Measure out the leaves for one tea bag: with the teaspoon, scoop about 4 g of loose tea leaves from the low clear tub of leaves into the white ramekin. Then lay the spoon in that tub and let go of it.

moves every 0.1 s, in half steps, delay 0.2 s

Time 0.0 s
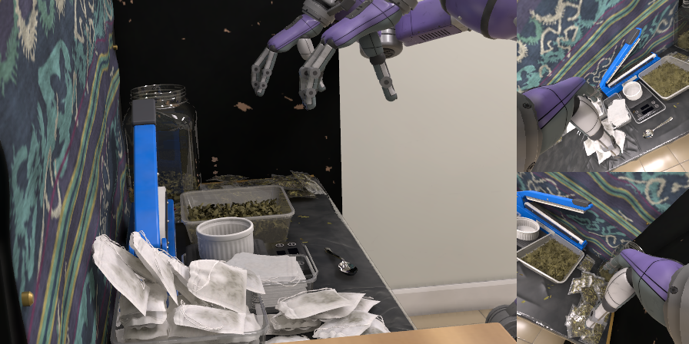C515 R512559646500600500401500489096t515488623i521606624m504606625r487607622e564543711 L530545540500600500599500511096t515512623i521394624m504394625r487393622e607529500

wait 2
Li501500500r500511501
Li502500500m501500500r500542494
Li502500500m502500500r502563467
Lr503550448
Lr502522457
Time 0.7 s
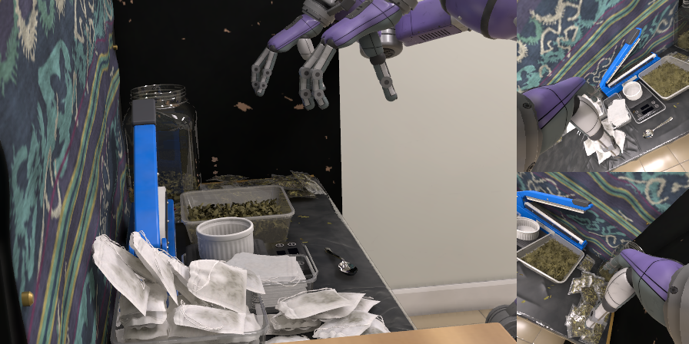C515 R512559646500600500401500489096t515488623i521606624m504606625r487607622e564543711 L530545540500600500599500511096t515512623i523395624m505394625r487424620e607529500

Lr501502478
Lr500500492
Li500502501r500500496
L500502500t500494501i500509501m500506500
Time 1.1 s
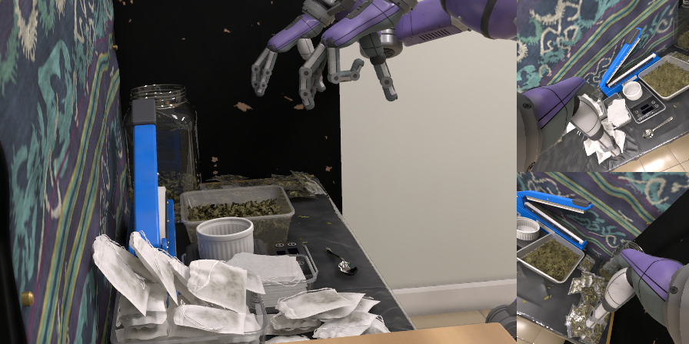C515 R512559646500600500401500489096t515488623i521606624m504606625r487607622e564543711 L530545540500600500599500511096t515512623i523394624m506394625r490460569e607529500

Lt500489501i500514501m500512500
L500504500t500488501i501512500m500512500
L500502500t500487500i501510500m500512500
Lt500488500i500511500m500512500
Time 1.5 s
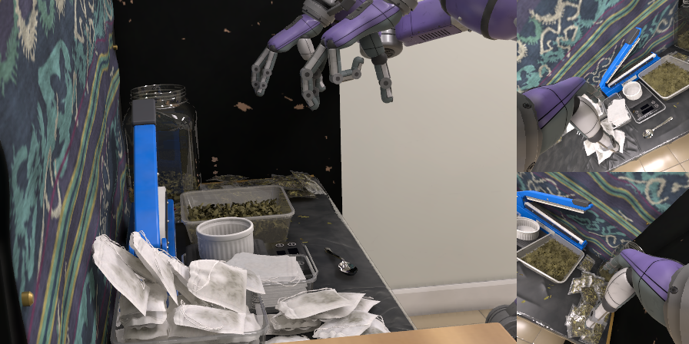C515 R512559646500600500401500489096t515488623i521606624m504606625r487607622e564543711 L530545540500600500599500511084t515504624i523407626m506403625r490460566e607529500

Lt500487500i500511500m500512500
Lt500487500i500511500m500512500
Lt500489500i500512500m500512500
Lt500490500i500513500m500512500
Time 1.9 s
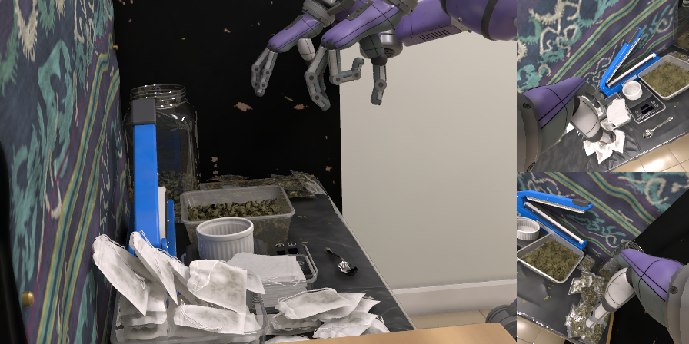C515 R512559646500600500401500489096t515488623i521606624m504606625r487607622e564543711 L530545540500600500599500511055t515489624i524420626m506418625r490460566e608529500

Lt500491500i500506500m501512500
Lt500491500i500506500m501505500
L500504502498504498500t500497500m500504500
L500512504496508494500t500496500
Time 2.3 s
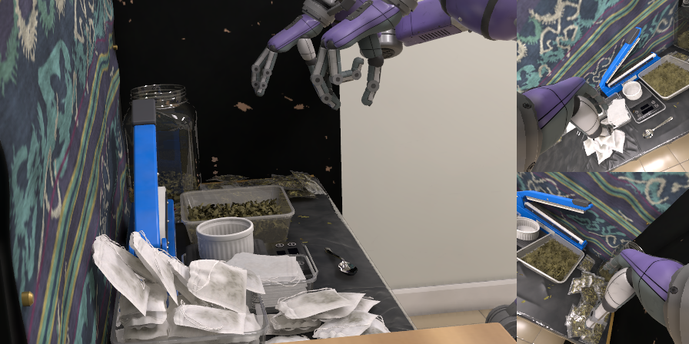C515 R512559646500600500401500489096t515488623i521606624m504606625r487607622e564543711 L530545540500600500599500511031t515477624i524432626m506431626r490460566e608529500

L498520506495514490500t500495499i500503499m500505499r500500499
L498528508493522484500t500498500i500500499m500501500r500500499
L501534510489530481500i500499500r501500500
L501540514487536479500r500500501e477504511
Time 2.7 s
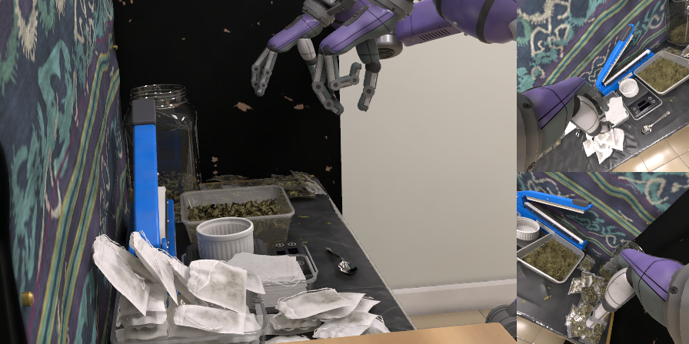C515 R512559646500600500401500489096t515488623i521606624m504606625r487607622e564543711 L530548541505600497600495504019t515470624i524437625m506437625r490460566e606530501

L501546516487542477500e473500514
L501550518486550475500e471504516
L503552520486556473500e465508520
L503556522488562471500e463506522
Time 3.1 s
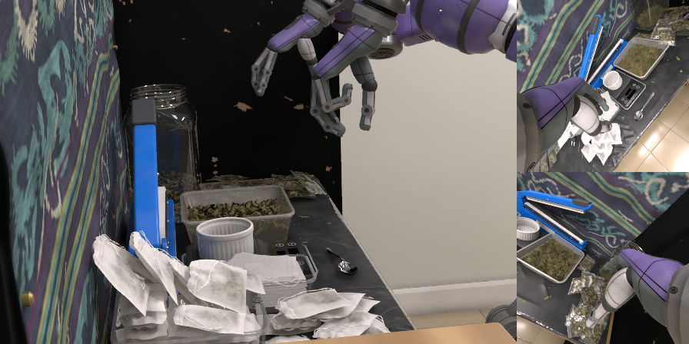C515 R512559646500600500401500489096t515488623i521606624m504606625r487607622e564543711 L531557543518597485595479478021t515471624i524435625m506436625r490460566e602531503

L505556522490568469500e461504524
L505554522492572470500e462506526
L505556522494578470500e458506531
L503556522498582470500e458504533
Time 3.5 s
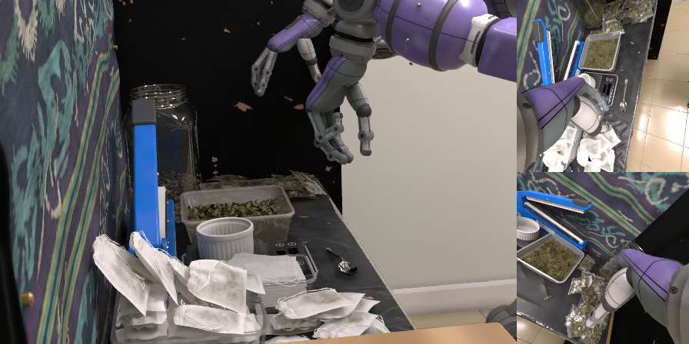C515 R512559646500600500401500489096t515488623i521606624m504606625r487607622e564543711 L532568547527590466570458442021t515471624i524435625m506436625r490460566e594532508

L501550522502580472500e458502535
L503550522506582472500e460504537
L501548522508582473500e456500541
L499544522512580475500e458494541
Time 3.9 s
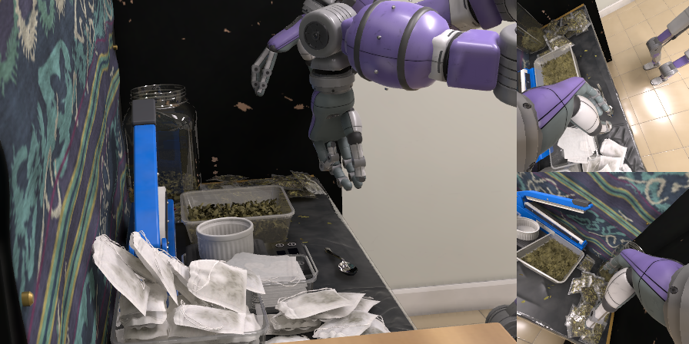C515 R512559646500600500401500489096t515488623i521606624m504606625r487607622e564543711 L532578551523585453525448419021t515471624i524435625m506436625r490460566e586533514

L499542522516580475500e462496540
L499536522521576477500e466498540
L497534520521570479500e468498540
L495530520523568481500e470494540
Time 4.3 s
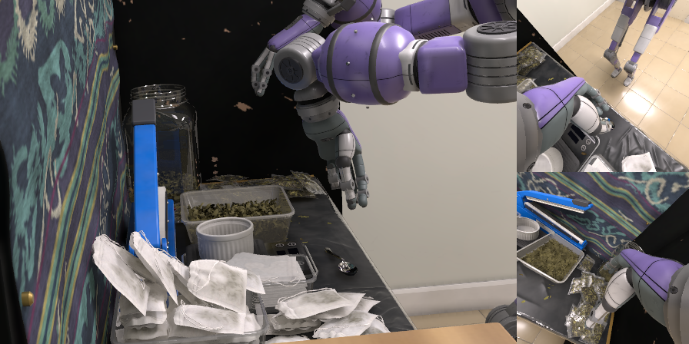C515 R512559646500600500401500489096t515488623i521606624m504606625r487607622e564543711 L532588556509587451460458418021t515471624i524435625m506436625r490460566e578533522

L495528518525562482500e470496540
L495522516525556484500e476494536
L497518514523550485500e480494533
L495516514521546487500e482494533
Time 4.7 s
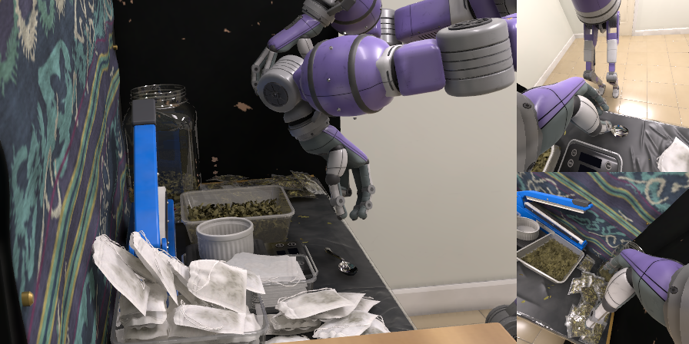C515 R512559646500600500401500489096t515488623i521606624m504606625r487607622e564543711 L531594560501593464423478440021t515471624i524435625m506436625r490460566e571532531

L495512514521540489500e486494529
L495508512519532491500e488494525
L497506508516528493500e489496521
L497506508514522495500e491496517
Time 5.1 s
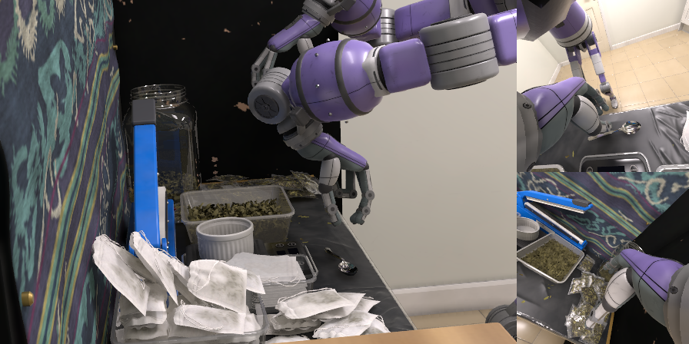C515 R512559646500600500401500489096t515488623i521606624m504606625r487607622e564543711 L530597563501597477408492463021t515471624i524435625m506436625r490460566e567531537

L496504506510518497500
L498502504506510498500
L498500502504506498500
hold
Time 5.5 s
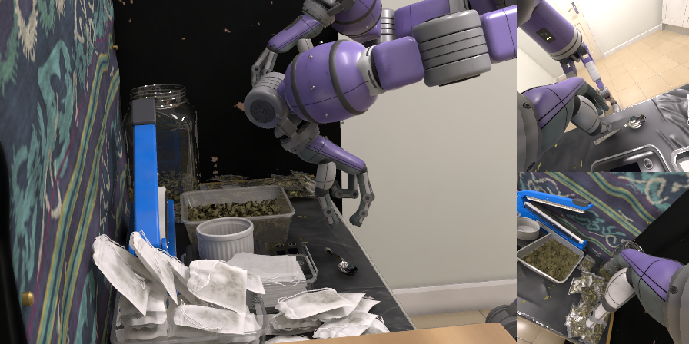C515 R512559646500600500401500489096t515488623i521606624m504606625r487607622e564543711 L529599565502599486402499478021t515471624i524435625m506436625r490460566e565530541

hold
L494518494
L487536489500498502500
L487546487
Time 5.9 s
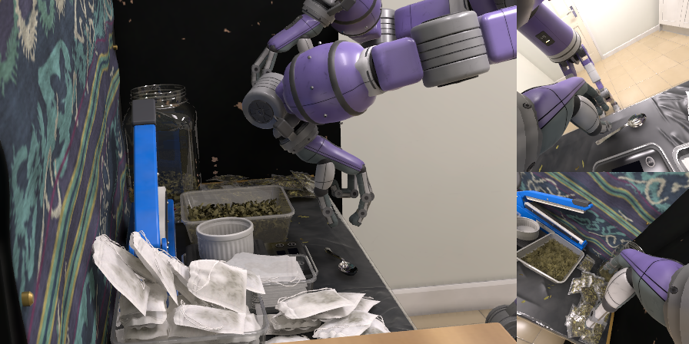C515 R512559646500600500401500489096t515488623i521606624m504606625r487607622e564543711 L529599565503599488402500481021t515471624i524435625m506436625r490460566e565531542

L489540491
L494538496
L498530498
L500520500
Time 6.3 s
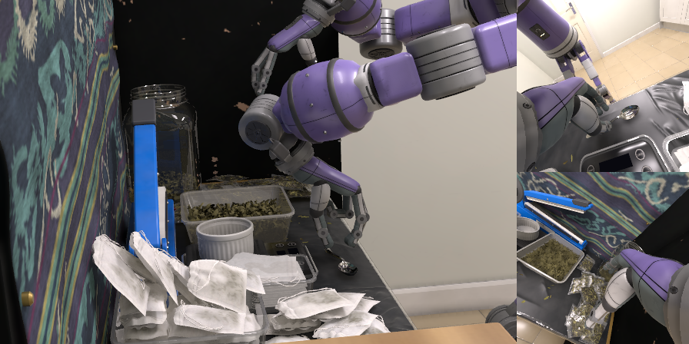C515 R512559646500600500401500489096t515488623i521606624m504606625r487607622e564543711 L527606563502599488402500480021t515471624i524435625m506436625r490460566e565536545

hold
hold
hold
L500502498
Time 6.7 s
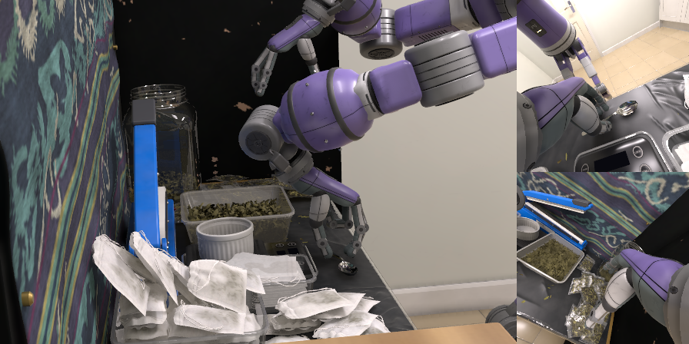C515 R512559646500600500401500489096t515488623i521606624m504606625r487607622e564543711 L527611563502599488402500480021t515471624i524435625m506436625r490460566e564538548

L500506498
L500510500
L500512500
L500512500
L500512500
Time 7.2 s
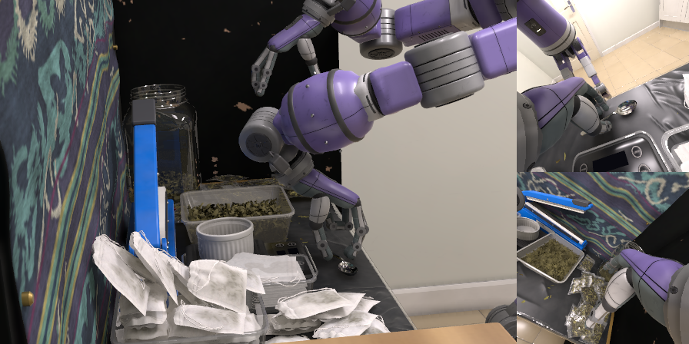C515 R512559646500600500401500489096t515488623i521606624m504606625r487607622e564543711 L527612563502599488402500480021t515471624i524435625m506436625r490460566e564539548

L500500500
hold
Lm500499501
hold
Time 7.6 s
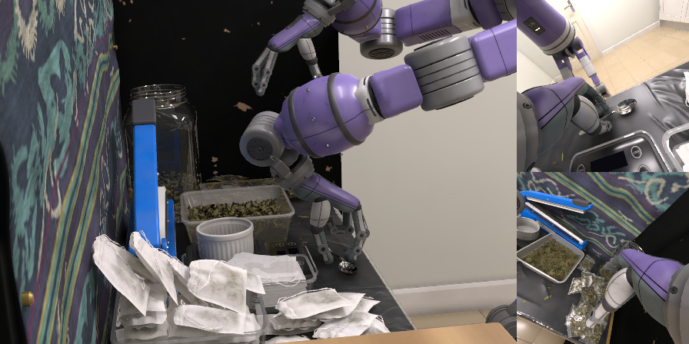C515 R512559646500600500401500489096t515488623i521606624m504606625r487607622e564543711 L527613563502599488402500480020t515471624i524435625m506436625r490460566e564540549

hold
Lm500499500
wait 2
L500500502t500497500i500503500m500502500
Lt500495500i500505500m500505500
Lt500495500i500506500
Lt500495500i500506500m500505500
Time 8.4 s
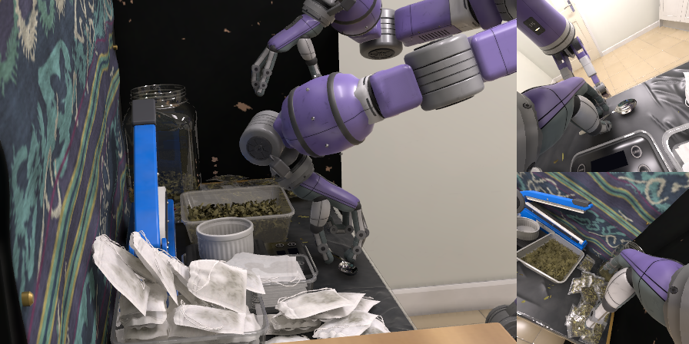C515 R512559646500600500401500489096t515488623i521606624m504606625r487607622e564543711 L527613563502599488402500480018t515470625i524437626m506436625r490460566e564540548

Lt500495500i500506500m500505500
Lt500495500i500506500m500505500
Lt500495500i500506500m500505500
Lt500500499i500501499m500503500
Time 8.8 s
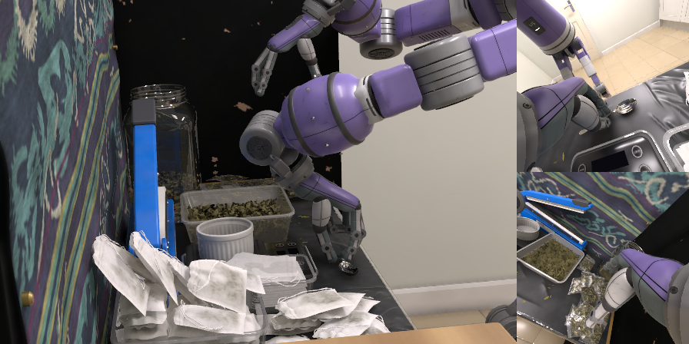C515 R512559646500600500401500489096t515488623i521606624m504606625r487607622e564543711 L527613563502599488402500480005t515464625i524444626m506443625r490460566e564540548

Lt500494498i499503498m500501499r500500499
Lt501489496i498504498m500502498r500500497
Lt501486496i498505499m500503498
Lt501488496i499506498m499505498r500500497
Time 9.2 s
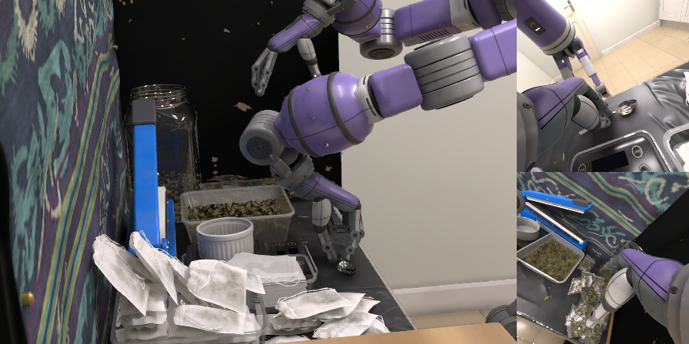C515 R512559646500600500401500489096t515488623i521606624m504606625r487607622e564543711 L527613563502599488402500480003t515463625i524446625m506445625r490460566e564540548

Lt501490497r500500497
Li499507497r500500497
Li498506498r500500497
L500498500
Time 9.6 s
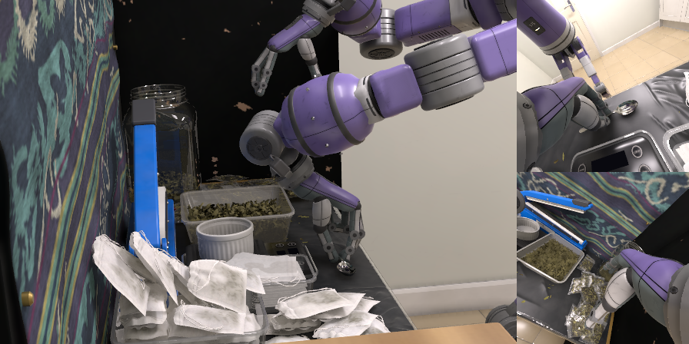C515 R512559646500600500401500489096t515488623i521606624m504606625r487607622e564543711 L527613563502599488402500480002t515462624i524446626m506444625r490460562e564540548

L500490500t502489496r500499497
L500480500
L500464500
L500452500r500499498
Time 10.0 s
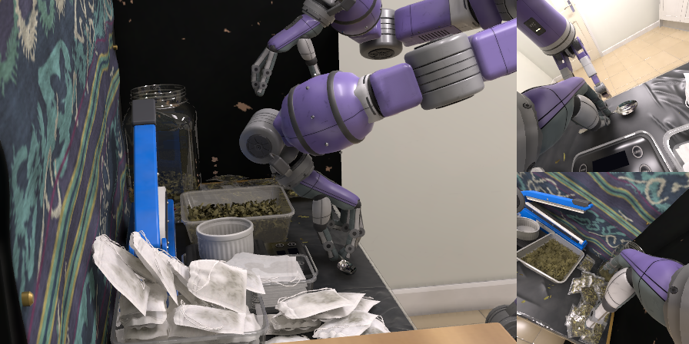C515 R512559646500600500401500489096t515488623i521606624m504606625r487607622e564543711 L527612563502599488402499480002t515462624i524446626m506445625r490459558e564539548

L500462500
L500484500500500498500
hold
hold
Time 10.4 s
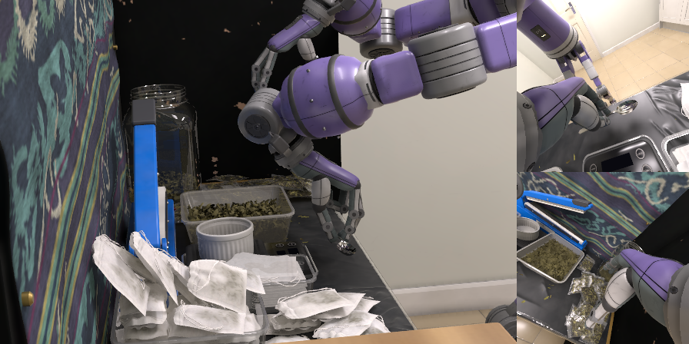C515 R512559646500600500401500489096t515488623i521606624m504606625r487607622e564543711 L527604563502599488402499480002t515462624i524446626m506445625r490458556e565535545

L496486500500484500500
L494470500502468502500
L492460500502460502500
L492462502502462502500
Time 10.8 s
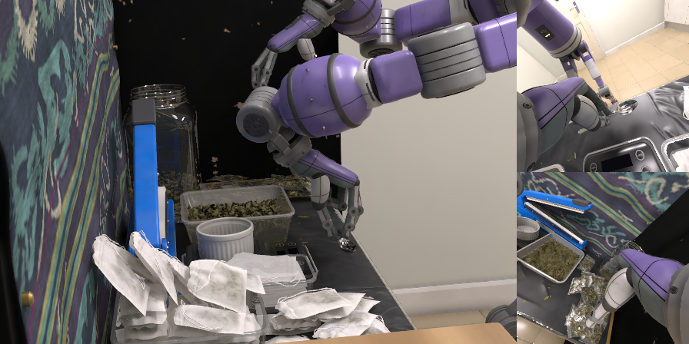C515 R512559646500600500401500489096t515488623i521606624m504606625r487607622e564543711 L526602563503599488404500473002t515462624i524446626m506445625r490458556e565535545

L490462503502460502500e509478475
L492464502504460502500
L492468502504462502500t501490497r500499500
L490472503504462504500
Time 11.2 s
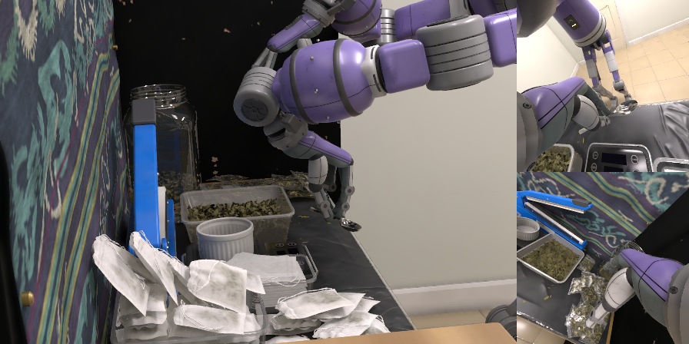C515 R512559646500600500401500489096t515488623i521606624m504606625r487607622e564543711 L525595564504599491413499450002t515462624i524446626m506445625r490458556e566532540

L486476503504462504500
L486480503504460506500
L484486505504462506500
L484490505504462506500
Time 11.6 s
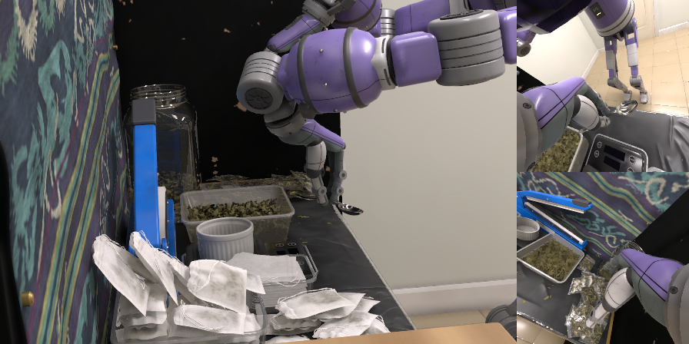C515 R512559646500600500401500489096t515488623i521606624m504606625r487607622e564543711 L522589565504600495433499426002t515462624i523446626m506445625r490457556e569529534

L482494507504462508500e518494471
L480496507505462510500e518494471
L478498507505462510500e520496473
L478500507505462510500
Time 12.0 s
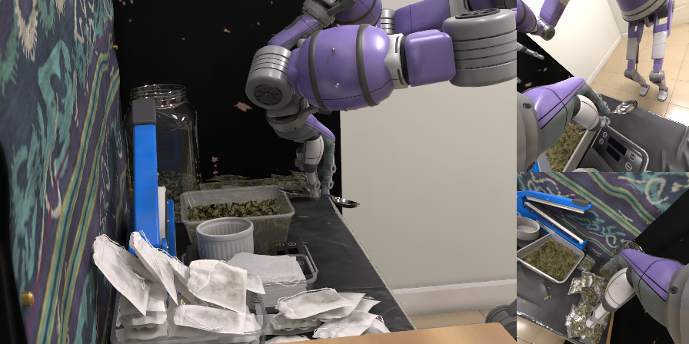C515 R512559646500600500401500489096t515488623i521606624m504606625r487607622e564543711 L519587566500600498455498411002t515462624i523446626m506445625r490457556e573529528

L478502507503462510500
L477500509503462512500
L475500512501462512500
L473500510501464512500
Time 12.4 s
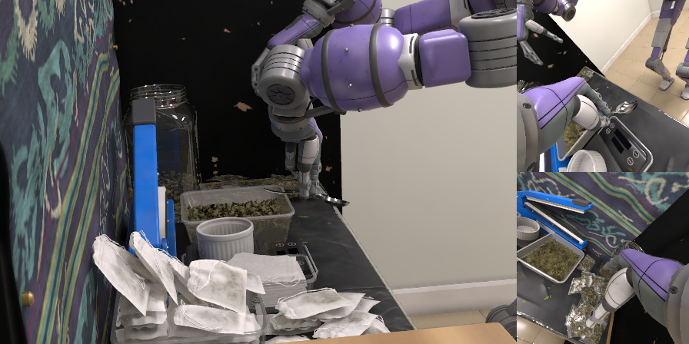C515 R512559646500600500401500489096t515488623i521606624m504606625r487607622e564543711 L514587568493600500481498402002t515462624i523446626m506445625r490457556e577528523

L471500512499464514500
L471500512499464516500e511488485
L471500514499464516500
L469500512499464516500
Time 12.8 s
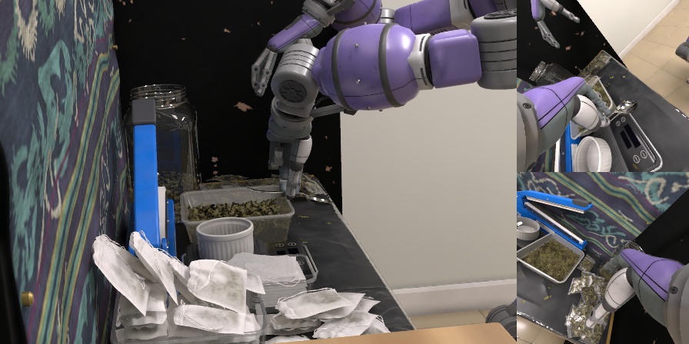C515 R512559646500600500401500489096t515488623i521606624m504606625r487607622e564543711 L508587570485599496508498400002t515462624i523446626m506445625r490457556e580528519

L467498514497464516500
L465498516495464514500
L463498518493464514500
L463498516493464514500
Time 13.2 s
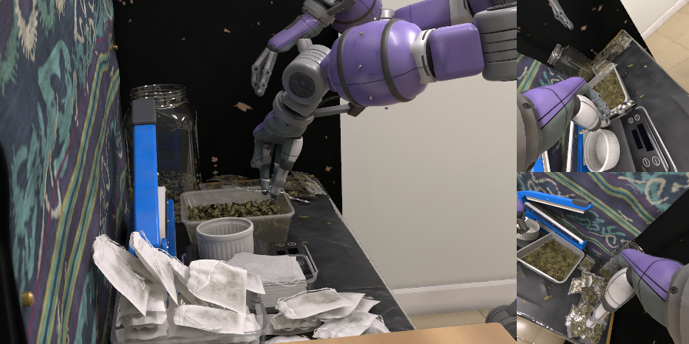C515 R512559646500600500401500489096t515488623i521606624m504606625r487607622e564543711 L502587572477597491530498405002t515462624i523446626m506445625r490457556e581526518

L463496516493464514500
L461492518491466515500
L457490521487466515500
L455490519487466515500
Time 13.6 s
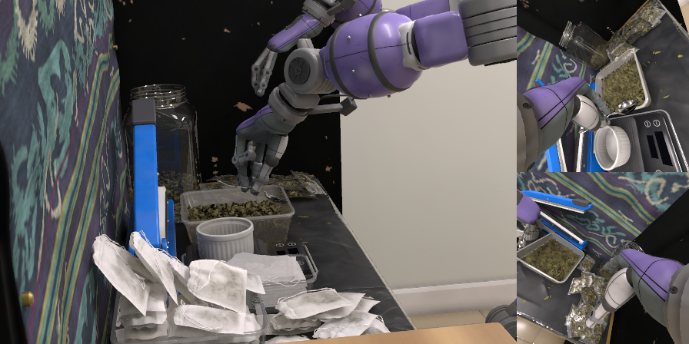C515 R512559645500600500401500489096t515488623i521606624m504606625r487607622e564543711 L493586576470593478556498417002t515462624i523446626m506445625r490457556e577521522

L453488519487466515500e463498554
L455490519487466515500e466496558
L455490521485466515500e464504566
L457494521483466515500e466508572
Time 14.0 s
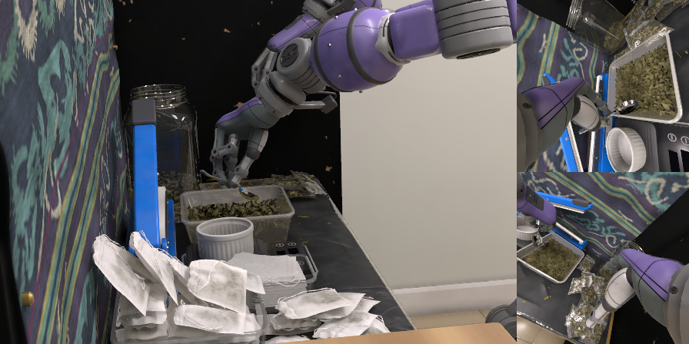C515 R512559645500600500401500489096t515488623i521606624m504606625r487607622e564543711 L483584579468587462574497433002t515462624i523446626m506445625r490457556e570520531

L461508524479472517500
L470522528475482522500
L488542527473496522500
L504554526475506520500
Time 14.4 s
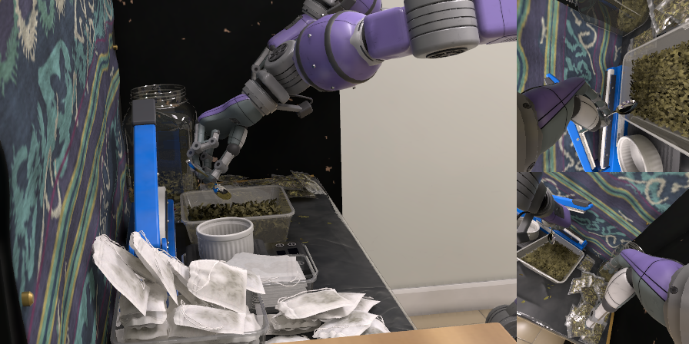C515 R512559646500600500401500489096t515488623i521606624m504606625r487607622e564543711 L475583583469577445587499450002t515462624i523446626m506445625r490457556e563521546

L513552523483508511500t500490497m500505497
L515538521494506504500
L513528519504504498500
L513526515511502491500
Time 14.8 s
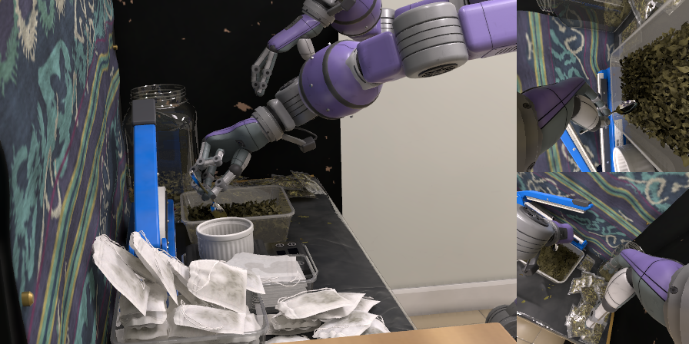C515 R512559646500600500401500489096t515488623i521606624m504606625r487607622e564543711 L475591587460565436586502448002t515462624i523446626m506445625r490457556e561529555

L511524513519500485500
L509522511525500480500
L507520510529500478500e503498488
L507518510533500478500e503496486
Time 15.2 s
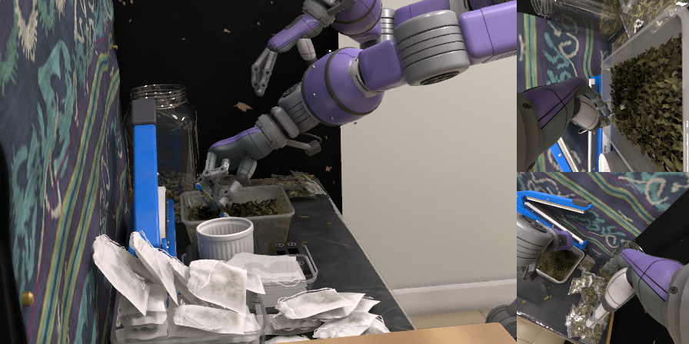C515 R512559646500600500401500489096t515488623i521606624m504606625r487607622e564543711 L478598592463573442585501447002t514462624i523446626m506445625r490457556e561532555

L507516510533500478500
L509516509533500476500
L509514511533500476500
L509514511531500476500
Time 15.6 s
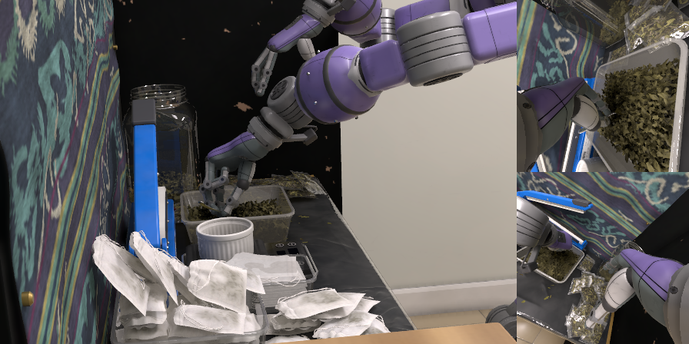C515 R512559646500600500401500489096t515488623i521606624m504606625r487607622e564543711 L479602594475587458585499447002t514462624i523446626m506445625r490457556e562532552

L509512511531500476500
L509512511533500476500
L509508511533500478500t502488496m500504498
L507502510531500478500
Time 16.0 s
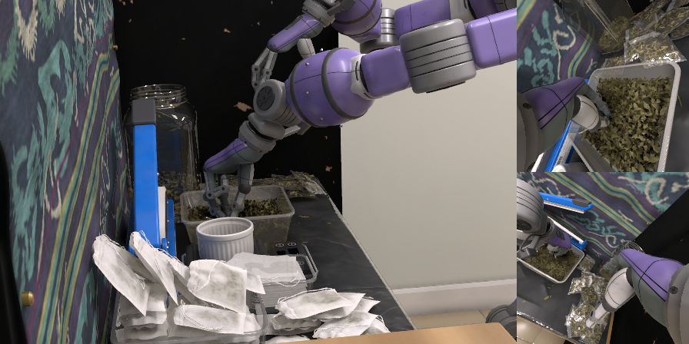C515 R512559646500600500401500489096t515488623i521606624m504606625r487607622e564543711 L482605598493598482584496447002t514462624i523446626m506445625r490457556e563534551

L504490506525500482500
L502478504519500487500
L500468500511500491500
L500466498508500494500
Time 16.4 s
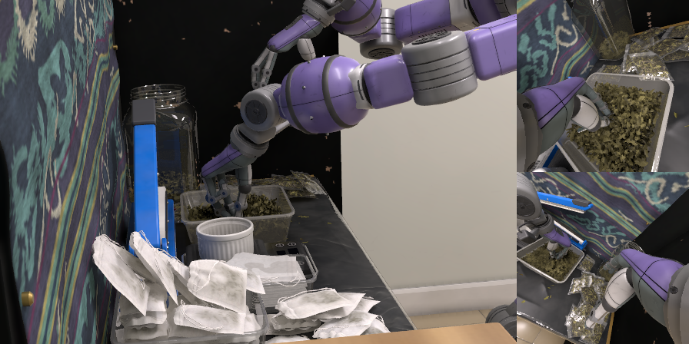C515 R512559646500600500401500489096t515488623i521606624m504606625r487607622e564543711 L484605600507600501584495446002t514462624i523446626m506445625r490457556e563538551

L498466496506500494500
L498468496506500496500
L498480500504500498500
hold
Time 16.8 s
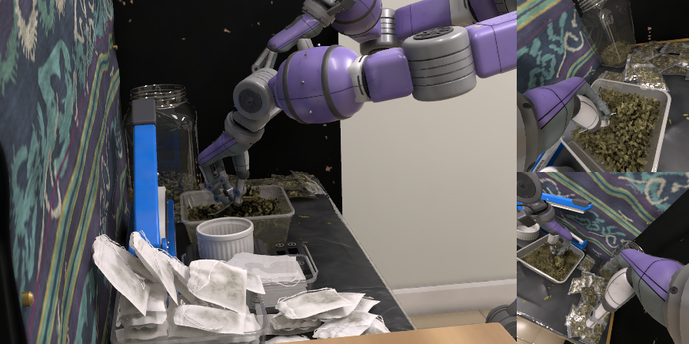C515 R512559646500600500401500489096t515488623i521606624m504606625r487607622e564543711 L484598600511599507584494445002t514462624i523446626m506445625r490457556e563537550

L500500500
hold
hold
hold
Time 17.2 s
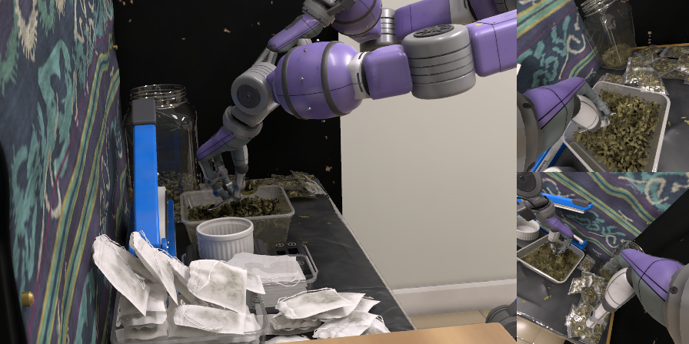C515 R512559646500600500401500489096t515488623i521606624m504606625r487607622e564543711 L484596600512599508584494445002t514462624i523446626m506445625r490457556e563536550

L501492480500494500500
L499486458500486500500
L499480444500484500500e511480457
L499482446500484500500
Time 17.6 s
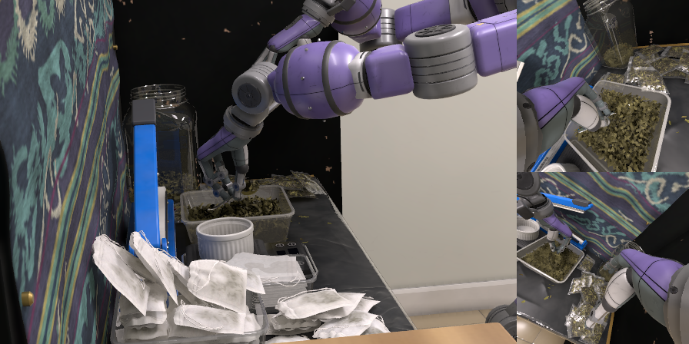C515 R512559646500600500401500489096t515488623i521606624m504606625r487607622e564543711 L484596599512599508584494446002t514462624i523446626m506445625r490457556e564536549

L497482446500486498500
L496484442500486498500
L496488436500486500500
L496492434498488502500
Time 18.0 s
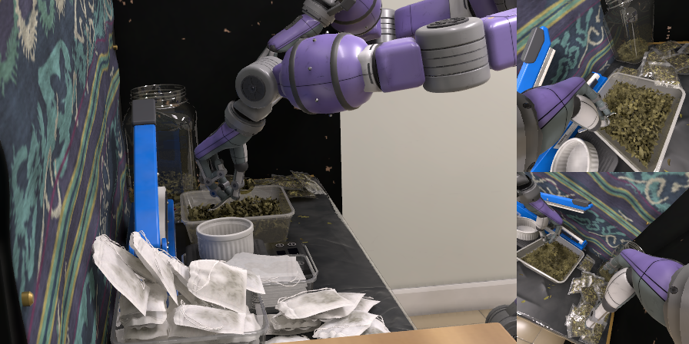C515 R512559646500600500401500489096t515488623i521606624m504606625r487607622e564543711 L483592586511599510590494457002t514462624i523446626m506445625r490457556e566532541

L494494434498488500500
L492496432496490500500
L492496434496490500500e509492483
L492496428496490502500e509492481
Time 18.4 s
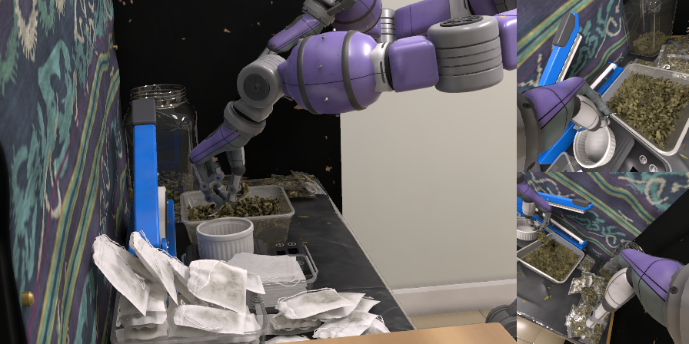C515 R512559646500600500401500489096t515488623i521606624m504606625r487607622e564543711 L482590573510599510594494466002t514462624i523446626m506445625r490457556e569531535

L492496430498490502500e509494483
L492498430498490502500
L492496434494492502500
L492496438490492505500
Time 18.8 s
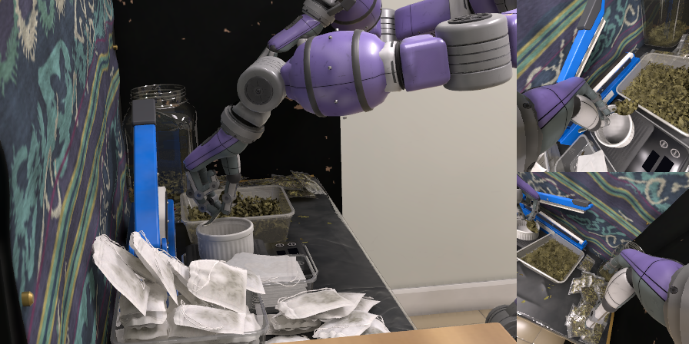C515 R512559646500600500401500489096t515488623i521606624m504606625r487607622e564543711 L480589558508599508596494473002t514462624i523446626m506445625r490457556e571530531

L495496456481496511500
L499496478471498516500
L502496496467502518500
L502496504467504518500
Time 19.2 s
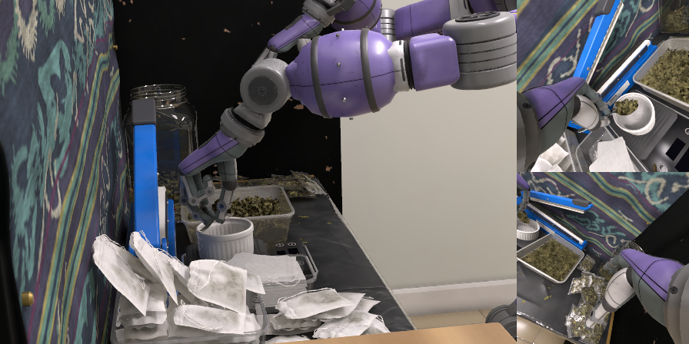C515 R512559645500600500401500489096t515488623i521606624m504606625r487607622e564543711 L479589547502600499597497477002t514462624i523446626m506445625r490457556e573530528

L504498504467504520500e505480488
L504498506467504520500
L504498508467506520500
L505498510467506518500
